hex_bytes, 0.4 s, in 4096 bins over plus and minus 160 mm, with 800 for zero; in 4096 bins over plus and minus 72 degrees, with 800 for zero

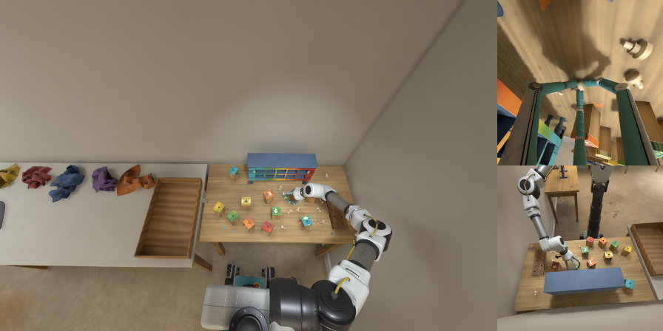R 244 1221 541, -35 90 27, -59 1 -81, 14, tips 0 -13 199, 13 7 200, -11 6 199. Base. Camera 2041, 0 84 55, 100 1 0

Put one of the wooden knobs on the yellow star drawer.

7B68346FC7E87EE843FFF8008008008008008007FD80E804800800800
